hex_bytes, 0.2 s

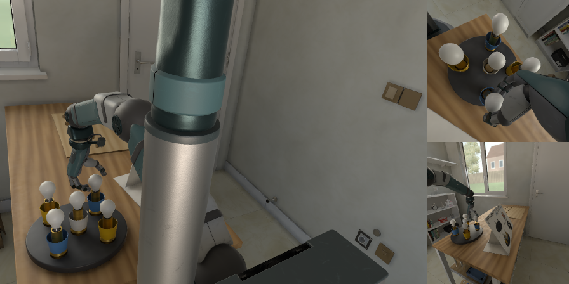R -305 637 888, 46 80 38, -62 60 -50, 52, tips 15 13 125, 21 80 125, 4 80 125. Base. Camera 796, 6 44 89, 99 -14 0

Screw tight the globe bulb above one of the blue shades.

8128048067FE4B73B474A800800800800800800800800800800800800
